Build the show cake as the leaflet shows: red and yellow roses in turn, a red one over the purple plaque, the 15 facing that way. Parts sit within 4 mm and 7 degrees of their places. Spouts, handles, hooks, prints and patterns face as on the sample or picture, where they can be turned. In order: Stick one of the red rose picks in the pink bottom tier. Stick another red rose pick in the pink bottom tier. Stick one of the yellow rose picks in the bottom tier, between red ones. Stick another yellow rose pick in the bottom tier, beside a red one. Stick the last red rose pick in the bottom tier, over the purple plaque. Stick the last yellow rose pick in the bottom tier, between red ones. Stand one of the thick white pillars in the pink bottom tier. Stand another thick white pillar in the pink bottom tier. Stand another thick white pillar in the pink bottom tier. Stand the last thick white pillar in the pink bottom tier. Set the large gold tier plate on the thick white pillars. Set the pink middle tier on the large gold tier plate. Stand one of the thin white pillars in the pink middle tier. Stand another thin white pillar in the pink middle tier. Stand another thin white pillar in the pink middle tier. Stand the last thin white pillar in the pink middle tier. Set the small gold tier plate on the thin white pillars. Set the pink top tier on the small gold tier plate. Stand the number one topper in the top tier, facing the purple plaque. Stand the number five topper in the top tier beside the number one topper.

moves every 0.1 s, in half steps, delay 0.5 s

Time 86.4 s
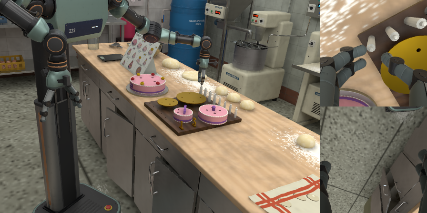C524 R423619488500600500553500585126t500425646i512574647m488574647e361511479 L573657690500600500497500400022t500520646i512482647m488481647e494587691

L496510502
hold
hold
hold
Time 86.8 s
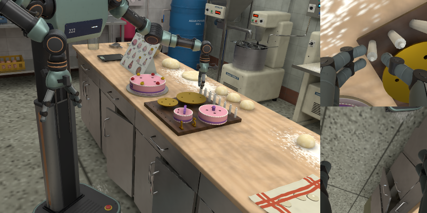C524 R423619488500600500553500585126t500425646i512574647m488574647e361511479 L574664690500600500497500400022t500520646i512481647m488481647e496588687

Lt500496500i500504500m500505500
L498498500500498500500t500495500i500505500
Lt500495500i500505500m500506500
Lt500495500i500505500m500506500
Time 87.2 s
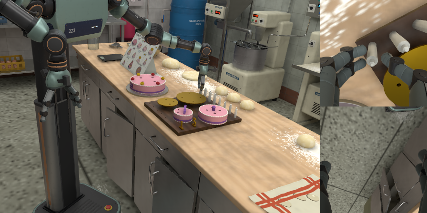C524 R422619488500600500553500585126t500425646i512574647m488574647e360511479 L574667690500600500497500400022t500520646i512482647m488481647e497588685

Lt500495500i500505500m500506500
L498494500t500497500i500505500m500506500
L498484500t500498499i500501499m500502499
L498470500t500489495i500507497m500509496
L494454499502494500500t500479489i500514493m500515492
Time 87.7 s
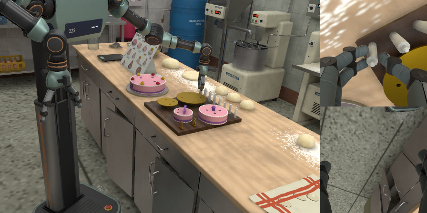C524 R423619488500600500553500585126t500425646i512574647m488574647e361511479 L574667690500600500498500400013t500516646i512486647m488486647e497588685

L488440495502486500500t500473485i500519491m500521490
L475428488502478500500t500475486m500520490
L464424479504474500500m500521490
L458440476504476500500t500477487i500518491
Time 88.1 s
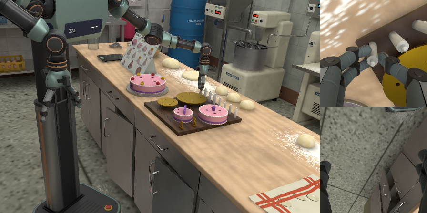C524 R423619488500600500553500585126t500425646i512574647m488574647e361511479 L574666690500600500498500400009t500514646i512489647m488489648e496588685

L462462476502482502500
L477482486500490502500
L492494495
hold
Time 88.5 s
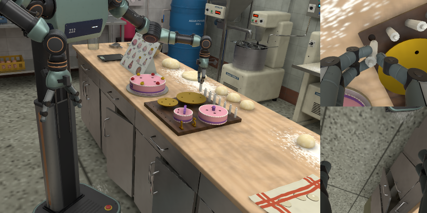C524 R423619488500600500553500585126t500425646i512574647m488574647e361511479 L572653689500600502507502400004t500511645i512490646m488490647e492586693

hold
B499499501
B495493508
B487482522
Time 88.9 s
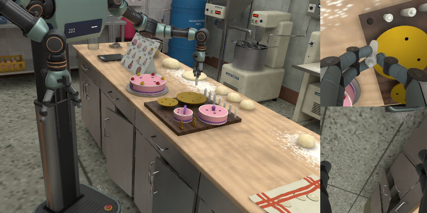C524 R422619488500600500553500585126t500425646i512574647m488574647e361511479 L565644684499600504521504402004t500511644i512490646m488490647e488583701

B479469537
B473459548
B470453554
B469453555
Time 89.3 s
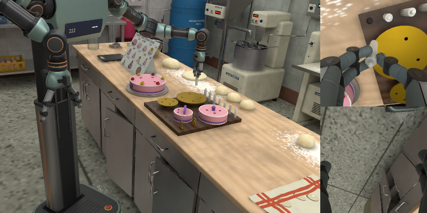C524 R423619488500600500553500585126t500425646i512574647m488574647e361511479 L565645684499600504521504402004t500511644i512490646m488490647e488583702

B471456552
B477465542
B483475531
B492488516
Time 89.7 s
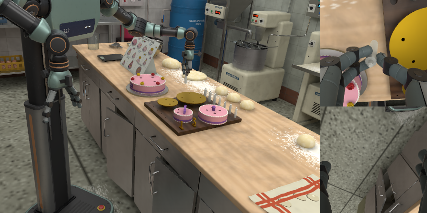C524 R423619486499600500544500590126t500425646i512574647m488574647e360512470 L544645696498600504531504405004t500511644i512490646m488490647e465583705

hold
Lm500522489
hold
hold
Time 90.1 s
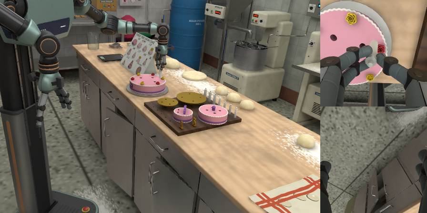C524 R419619480500600500530500595126t500425646i512574647m488574647e363510457 L507643706499600504545504411004t500511644i512490646m488490647e430583704

hold
hold
hold
hold
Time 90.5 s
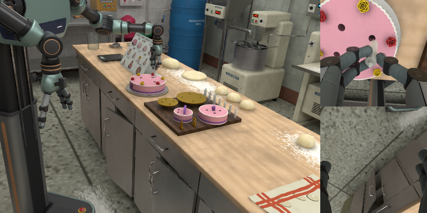C524 R421619480500600500527500596126t500425646i512574647m488574647e364510455 L503644709498600504547504412004t500511644i512490646m488490647e424583704

hold
L500510504501500503500
L498518506
L497520503501500503500
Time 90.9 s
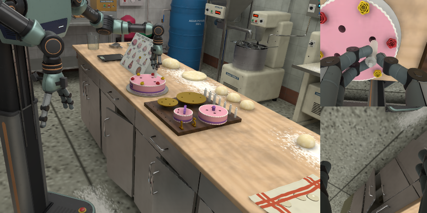C524 R421619480500600500527500596126t500425646i512574647m488574647e364511454 L502644709498600504547504412004t500511644i512490646m488490647e424583704

L497516503500500504500
L497508501
hold
hold
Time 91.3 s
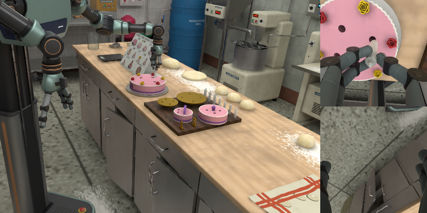C524 R421619480500600500527500596126t500425646i512574647m488574647e364511455 L503645709497600504547505412004t500511644i512490646m488490647e424584703

hold
L496508500
L496518499
L496518499
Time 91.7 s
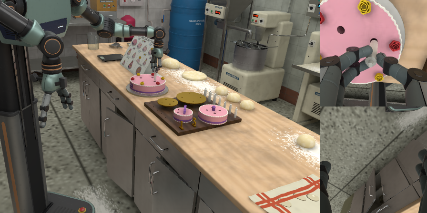C524 R421619480500600500527500596126t500425646i512574647m488574647e364511454 L502649710495600504547506412004t500511644i512490646m488490647e426586700

L498514499
L498508499
L498504499
hold
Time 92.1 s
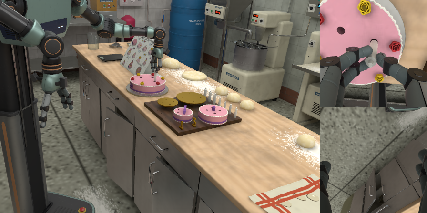C524 R421619480500600500527500596126t500425646i512574647m488574647e364511454 L503650710495600504547506412004t500511644i512490646m488490647e426587700

hold
L497508501
L497516501t500478488i500518492m500522488
L498520499
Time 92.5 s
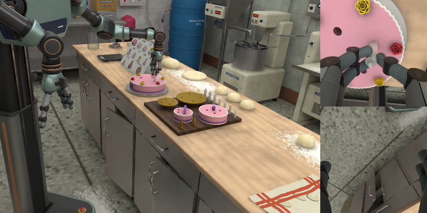C524 R421619480500600500527500596126t500425646i512574647m488574647e364511454 L502653710495600504547506412004t500511644i512490646m488490647e427588698

L498520499
L498522499
L497520501
L497514501
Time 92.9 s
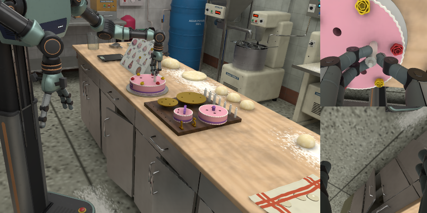C524 R420619480500600500527500596126t500425646i512574647m488574647e364511455 L502654710495600504547506412004t500511644i512490646m488490647e427588698

hold
hold
Lt500483492i500513494m500517492
Lt500494498i500505499m500506498
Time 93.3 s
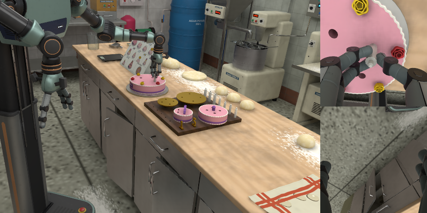C524 R420619480500600500527500596126t500425646i512574647m488574647e364511455 L502658710495600504547506412004t500511644i512490646m488490646e427590696

Lt500501500i500499500m500499500
Lt500502500i500498500m500498500
Lt500503500i500497500m500497500
Lt500504500i500496500m500496500
Lt500506500i500494500m500493500
Li500493500m500493500
Li500496501m500496500
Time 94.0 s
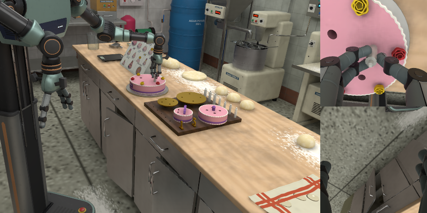C524 R420619480500600500527500596126t500425646i512574647m488574647e364511455 L502659710495600504547506412007t500512645i512489646m488488647e427590696

Lm500499500
Lm500501500
Lt500500501
L498500499
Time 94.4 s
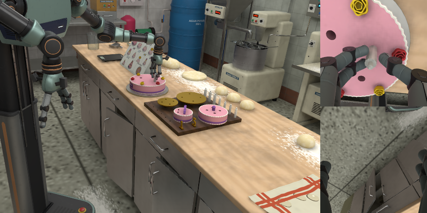C524 R421619480500600500527500596126t500425646i512574647m488574647e364511455 L503660710495600504547506412017t500518645i512484646m488483647e427591696

hold
L497498501
L497482501
L497464501
L499446504500504500500
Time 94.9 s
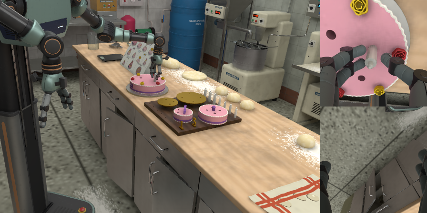C524 R421619480500600500527500596126t500425646i512574647m488574647e364511454 L502660710495600504547506412022t500520645i512481647m488481647e427590696

L502440512499512497500
L508458524496522494500
L515478538494528493500
L516492536493526495500
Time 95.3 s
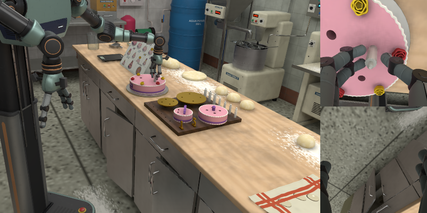C524 R421619480500600500527500596126t500425646i512574647m488574647e364511454 L503659710495600504547506412021t500519646i512481647m488481647e427590696

L512496529495520496500
L504498517
L499498504500504500500
hold
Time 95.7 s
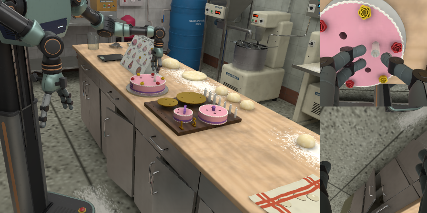C524 R421619480500600500527500596126t500425646i512574647m488574647e364511454 L504648713498600504539504408021t500519646i512481647m488481647e426585701

hold
B501500499
L497498501 B507504493
B518511481
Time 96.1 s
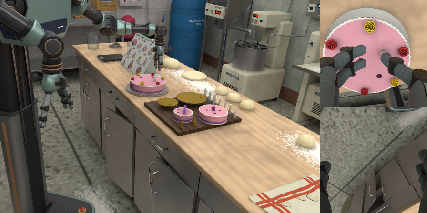C524 R421619480500600500527500596126t500425646i512574647m488574647e364511454 L507648719500600500525500403021t500519646i512481647m488481647e429583701

B531519467
B541525457
B548528450
B549528448
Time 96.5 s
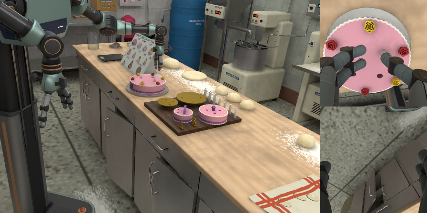C524 R420619480500600500527500596126t500425646i512574647m488574647e364511454 L507647718500600500524500403021t500519646i512481647m488481647e430583701

B547527451
B540524457
B532519465
B519511478
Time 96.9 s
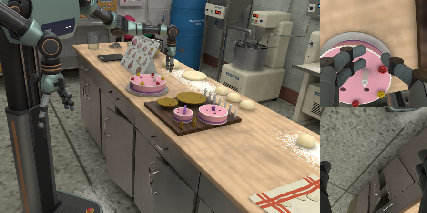C524 R422619478501600500536500593126t500425646i512574647m488574647e365511458 L530646708501600500515500401021t500519646i512481647m488481647e453583697

hold
hold
hold
hold
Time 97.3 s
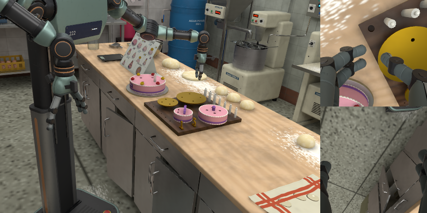C524 R431619475499600500549500587126t500425646i512574647m488574647e368511464 L572649686499600500501500400021t500519646i512481647m488481647e491583687

hold
hold
hold
hold
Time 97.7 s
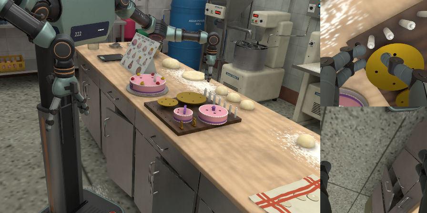C524 R431619474500600500553500585126t500425646i512574647m488574647e367512465 L580648679500600500497500400021t500519646i512481647m488481647e500582684

hold
hold
L494510501
L498528502
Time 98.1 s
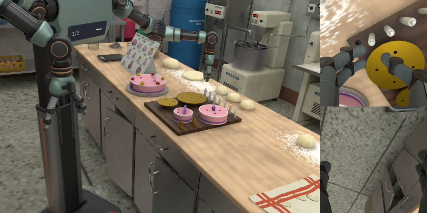C524 R430619474500600500553500585126t500425646i512574647m488574647e369510465 L579648679500600500497500400021t500519646i512481647m488481647e500583683

L500546502
L498556502
L496558502
L496550502
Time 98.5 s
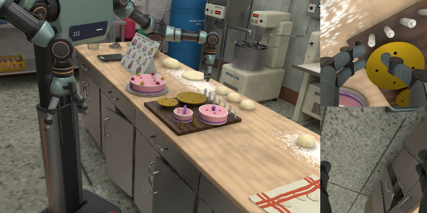C524 R431619474500600500553500585126t500425646i512574647m488574647e369511465 L579647680500600500497500400021t500519646i512481647m488481647e500583684

L496536500
L496524500
L498510500
L498502502
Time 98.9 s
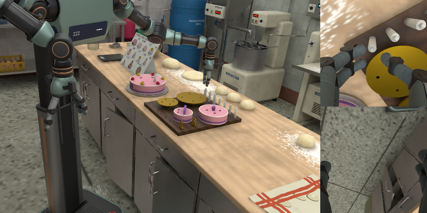C524 R431619474500600500553500585126t500425646i512574647m488574647e369511465 L579657680500600500497500400021t500519646i512481647m488481647e501586680

hold
hold
Lt500495500i500505500m500504500
Lt500494500i500506500m500505500
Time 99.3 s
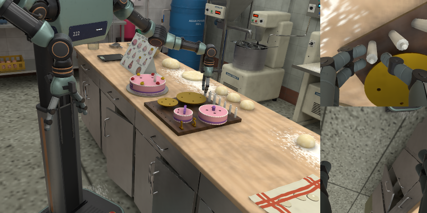C524 R431619474500600500553500585126t500425646i512574647m488574647e369511465 L579666680500600500497500400021t500519646i512481647m488481647e502588675

Lt500494500i500506500m500505500
Lt500494500i500506500m500505500
Lt500494500i500506500m500505500
L500496502t500499499i500501499m500505500
L498486502t500497499i500503499m500501500
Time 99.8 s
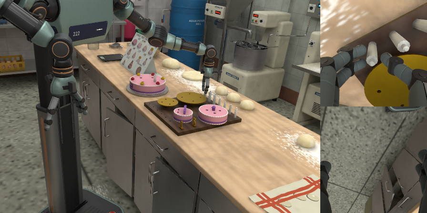C524 R431619474500600500553500585126t500425646i512574647m488574647e369511465 L579667680500600500497500400020t500519646i512482647m488482647e502589675

L498474500t500487494i500511495m500507496
L496460500502498500500t500478489i500517493m500514493
L496448498
L494434495504498500500t500482491i500517493
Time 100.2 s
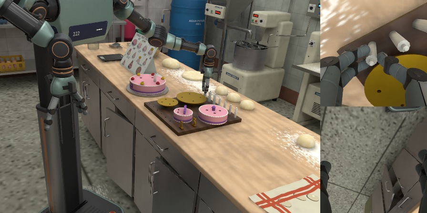C524 R431619474500600500553500585126t500425646i512574647m488574647e369511465 L579667680500600500497500400008t500513646i512487648m488487647e502589675

L495426493504496500500
L493434491504496500500
L493448489504496500500
L495474491
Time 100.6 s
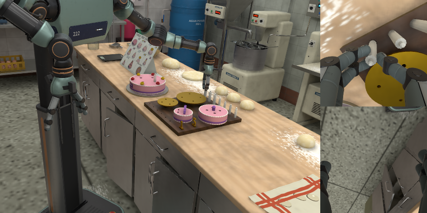C524 R431619474500600500553500585126t500425646i512574647m488574647e369511465 L579662680500600501497501400005t500511645i512488647m488489646e501588677

L496490498
hold
L498498502
B500500501
